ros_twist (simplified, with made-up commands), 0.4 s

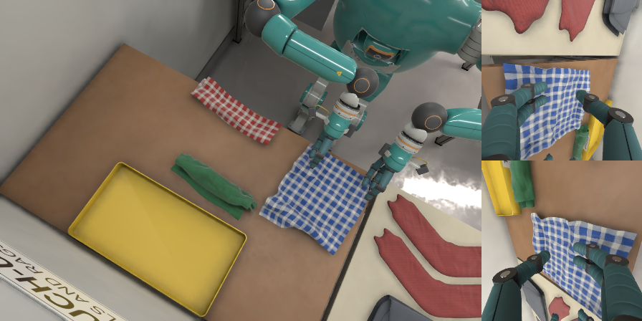R 608 -16 884, 64 2 -77, -77 0 -64, 34, tips 0 -26 145, 12 25 147, -12 25 146. L 606 153 878, 65 0 -76, 76 0 65, 43, tips 0 31 146, 12 -30 147, -12 -30 147. Base. Camera 974 -109 1669, -31 -10 -95, -49 87 7

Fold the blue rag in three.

right_twist: {linear: {x: -0.124, y: 0.020, z: -0.082}, angular: {x: -0.01, y: -0.01, z: -0.02}}
right_gripper: {position: 0.034}
right_thumb: {thumb_x: 0.000, thumb_y: 0.000, thumb_z: 0.000}
right_index: {index_x: 0.000, index_y: 0.000, index_z: 0.000}
right_middle: {middle_x: 0.000, middle_y: 0.000, middle_z: 0.000}
left_twist: {linear: {x: -0.112, y: 0.001, z: -0.078}, angular: {x: 0.01, y: -0.03, z: -0.01}}
left_gripper: {position: 0.044}
left_thumb: {thumb_x: 0.000, thumb_y: 0.000, thumb_z: 0.000}
left_index: {index_x: 0.000, index_y: 0.000, index_z: 0.000}
left_middle: {middle_x: 0.000, middle_y: 0.000, middle_z: 0.000}
cmd_vel: {linear: {x: 0.000, y: 0.000}, angular: {z: 0.000}}
